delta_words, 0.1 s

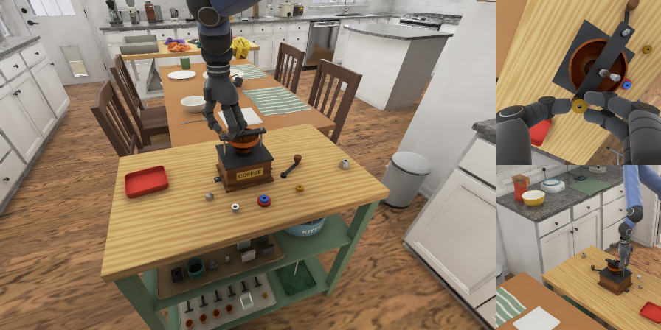R -75 354 601, 0 100 -1, 72 0 -69, 18, tips 0 -22 157, 15 18 159, -15 19 159. Base. Head -3 38. Camera 526, 0 62 79, 100 0 0

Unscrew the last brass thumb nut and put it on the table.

R right 1 down 1 cw 26 tipright 1 close 1t500501500i500500500m500500500 E501500
